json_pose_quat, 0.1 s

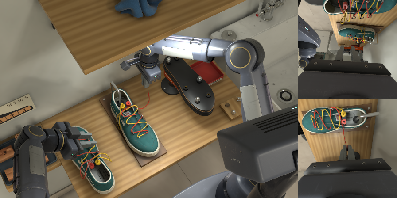R 576 -87 971, -1 8 -100, 100 0 -1, 4. L 441 201 1041, 0 -70 -71, 100 0 0, 22. Base. Camera -103 317 2135, 45 -28 -85, -52 -86 1
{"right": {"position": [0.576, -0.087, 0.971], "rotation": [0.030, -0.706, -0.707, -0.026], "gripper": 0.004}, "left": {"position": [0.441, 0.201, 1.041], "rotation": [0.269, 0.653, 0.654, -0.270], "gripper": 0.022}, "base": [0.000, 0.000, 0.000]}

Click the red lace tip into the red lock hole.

{"right": {"position": [0.573, -0.040, 0.957], "rotation": [0.002, -0.707, -0.707, -0.004], "gripper": 0.000}}
